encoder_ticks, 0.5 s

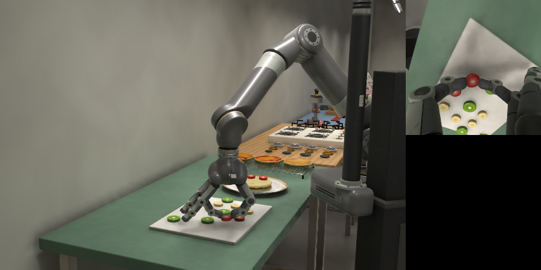R joints -59 33 45 109 -46 58 28, 21 515 40, 1 2 -100, 24 97 2, 21, tips 0 -25 158, 30 118 163, 0 19 161, -30 122 160. Torso joints 666. Base. Camera -1219 970 510, 94 -29 -17, -29 -96 1
1379,2424,2558,3287,1520,2708,2363,21,0,-25,158,30,118,163,0,19,161,-30,122,160,666,0,0,2048

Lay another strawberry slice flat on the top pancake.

1521,2322,2565,3381,1604,2671,2430,19,0,-24,158,30,121,160,0,19,160,-30,121,160,666,0,0,2048
